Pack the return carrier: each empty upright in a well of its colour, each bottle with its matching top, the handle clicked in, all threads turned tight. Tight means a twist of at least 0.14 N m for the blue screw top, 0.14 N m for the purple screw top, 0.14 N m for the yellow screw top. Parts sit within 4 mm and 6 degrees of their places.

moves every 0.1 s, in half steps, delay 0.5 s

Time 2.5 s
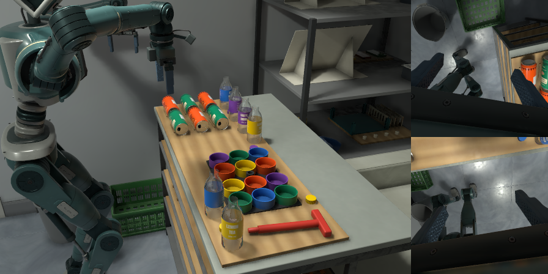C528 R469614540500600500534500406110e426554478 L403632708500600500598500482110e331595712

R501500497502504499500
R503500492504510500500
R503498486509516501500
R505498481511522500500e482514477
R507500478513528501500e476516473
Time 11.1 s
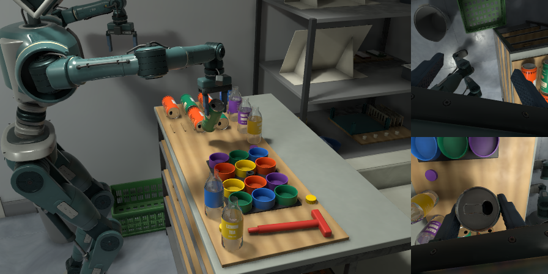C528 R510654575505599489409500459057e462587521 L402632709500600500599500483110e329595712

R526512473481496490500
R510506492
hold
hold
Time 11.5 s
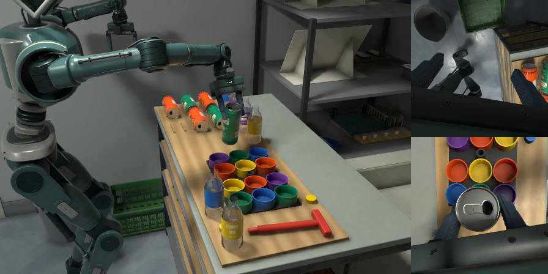C528 R525651558523586455411500454057e462585528 L402632709500600500599500483110e329595712

hold
hold
R498522501
R496544500
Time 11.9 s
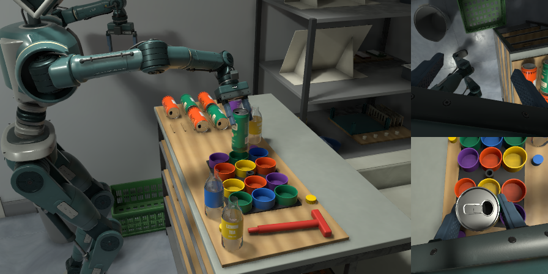C528 R530652553529579446412500452057e463587531 L402632709500600500599500483110e329595712

R497554499
R500548500
R501536502
R498526501e501510508
R500514500e500502506
hold
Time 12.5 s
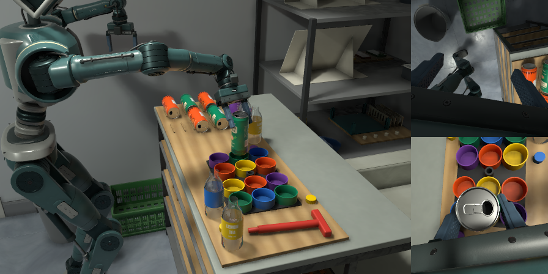C528 R529656553529579446412500452057e463589531 L402632709500600500599500483110e329595712

hold
hold
R500504500501500502510
hold
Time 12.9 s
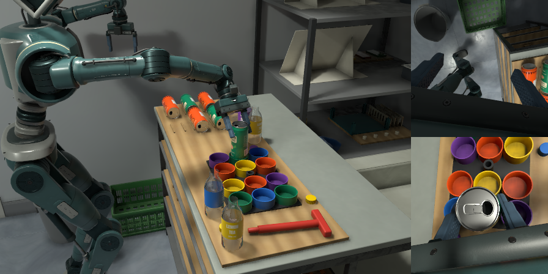C528 R529665553529579446412500452057e463593533 L402632709500600500599500483110e329595712

hold
hold
R498492501
R496458506503500501500
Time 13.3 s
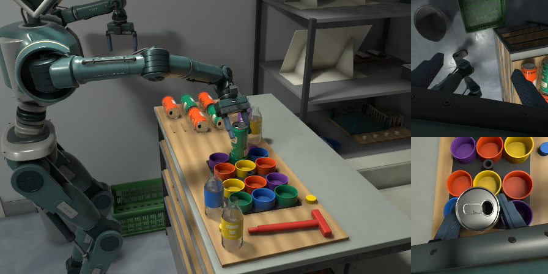C528 R529665553529579446412500452057e463593534 L402632709500600500599500483110e329595712

R489426517508500503503
R473426541516502507500
R456452562524504512500
R439492590533506519500
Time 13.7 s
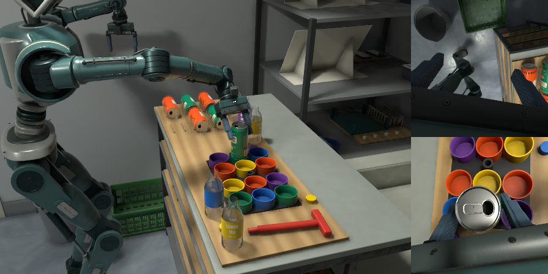C528 R529665553529579446412499452067e463594534 L402632709500600500599500483110e329595712

R427522610541506523500
R418538620545508523500
R419536622547508522500
R419536622549508522500
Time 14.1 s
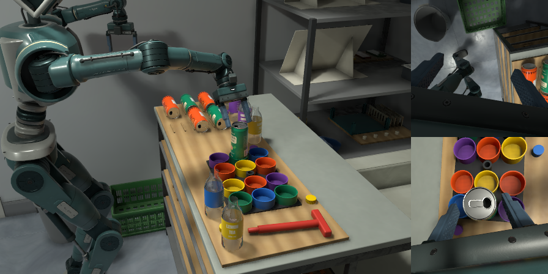C528 R526654557526583451412500452070e463587531 L402632709500600500599500483110e329595712

R419534624549508522500e502530506
R419534622549508522500
R419532624549508522500
R421532623550508519500
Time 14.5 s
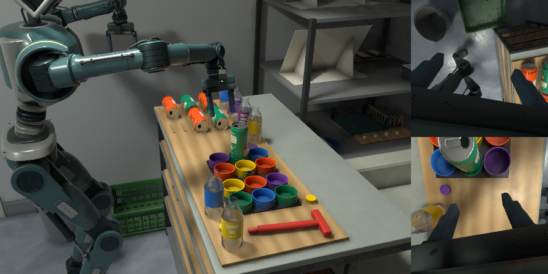C528 R512655579512596475410500456070e463587532 L402632710500600500599500483110e329595712

R419530624550508519500
R419530624550508517500
R421528623551508516500
R423528622551508516500
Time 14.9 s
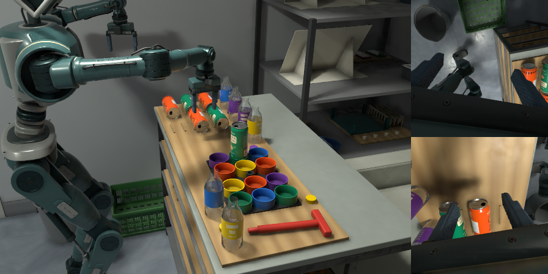C528 R495662604496600509408500462070e463594533 L402632709500600500599500483110e329595712

R427526616549508515500
R438530599541506512500
R454532574533504508500
R475522540519504505500
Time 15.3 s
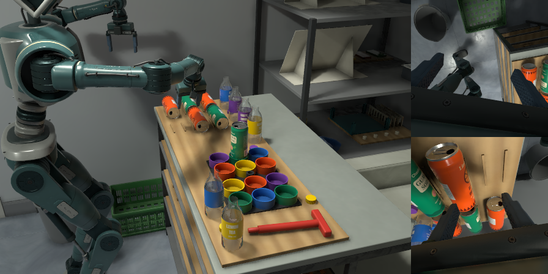C528 R478668629484589543406499467070e463606536 L402632709500600500599500483110e329595712

R492510514
hold
hold
hold
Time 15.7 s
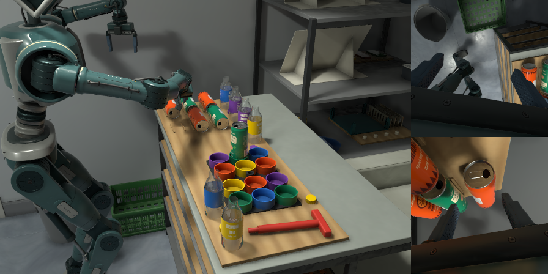C528 R463674653479568570404499472070e458621543 L402632710500600500599500483110e329595712

R502530499
R503558501501500497500
R500564500
R500546500500500500497
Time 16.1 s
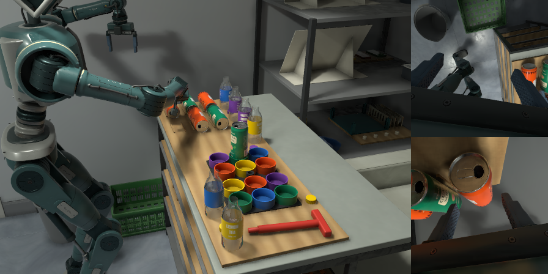C528 R460676658478561576404499473070e456626545 L402632709500600500599500483110e329595712

R500524500500500500496
R502510499500500500497
hold
R500500500500500500497
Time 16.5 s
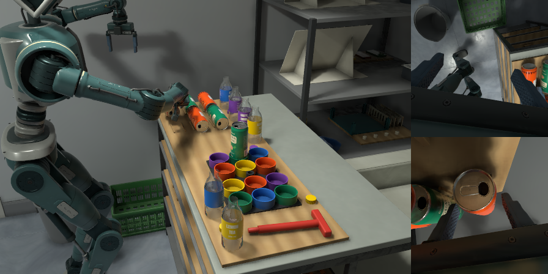C528 R460684658479561576404500473070e454630546 L402632709500600500599500483110e329595712

hold
R500500500500500500497
hold
R500500500500500500497
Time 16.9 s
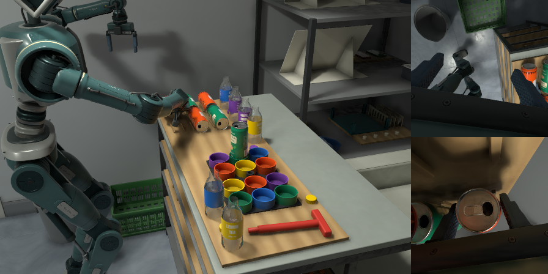C528 R460689658479561576404500473064e452634547 L402632709500600500599500483110e329595712

hold
R502492499
R507458491496498500500
R517422476490496497500e537434479
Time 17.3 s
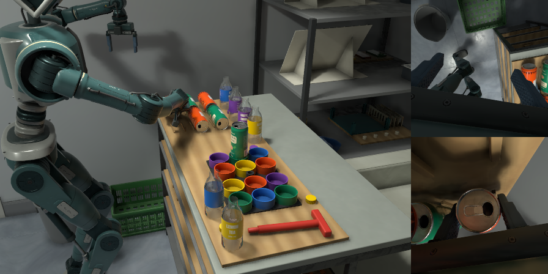C528 R460689658479561576404500473057e452634547 L402632709500600500599500483110e329595712

R535408452483490494500
R551418427474486493500
R565428408468484489500
R570438400464482486500
R573442396464480484500
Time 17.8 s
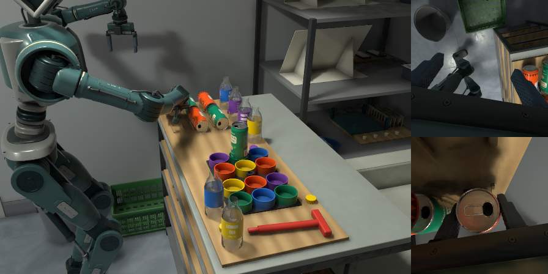C528 R461683657478563575404500472057e453632546 L402632710500600500599500483110e329595712

R577442395464480484500
R579442394463480482500
R578442397465480481500
R580440396466480479500
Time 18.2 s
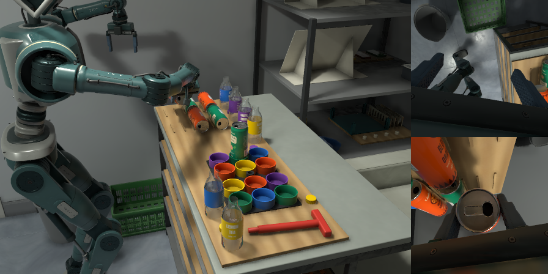C528 R473666641477577559407500464057e461615539 L402632709500600500599500483110e329595712

R581440393466480479500
R580440396466480479500
R582440395467482476500
R582438397468482474500
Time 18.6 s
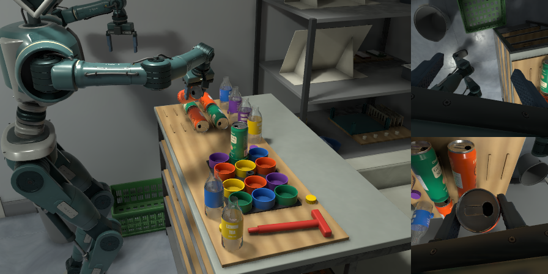C528 R488655620481592535413500451057e463601535 L402632709500600500599500483110e329595712

R582436397468480474500
R583436399470480473500
R583438399472482472500
R584440396471482470500e490462480
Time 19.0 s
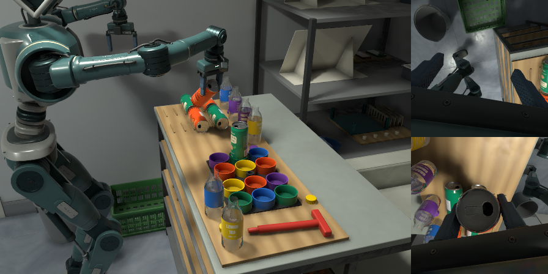C528 R505642598492599510421500439057e463590534 L402632709500600500599500483110e329595712

R587448398472480468500
R589470397474480467500
R585502398475482469500
R568544420481486473500
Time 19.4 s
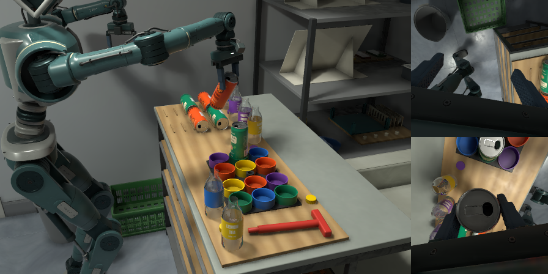C528 R522629577512599489430500429057e462581532 L402632710500600500599500483110e329595712

R550582446488490479500
R534612465492492486500
R526622473494494490500
R518608480495496493500
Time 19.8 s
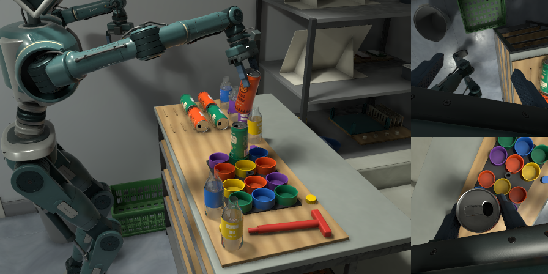C528 R540620555536590474441500419057e460575526 L402632710500600500599500483110e329595712

R513584484496498495500
R507546491499498496500
hold
R500502500
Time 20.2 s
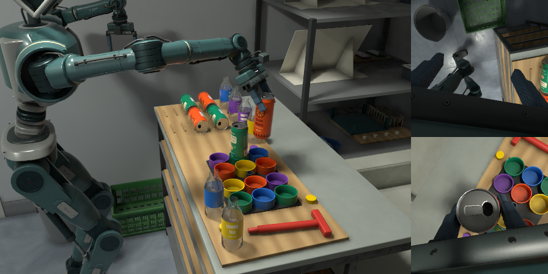C528 R550638544549581469447500415057e461583518 L402632709500600500599500483110e329595712

hold
R500504500
R500518500
R499538498
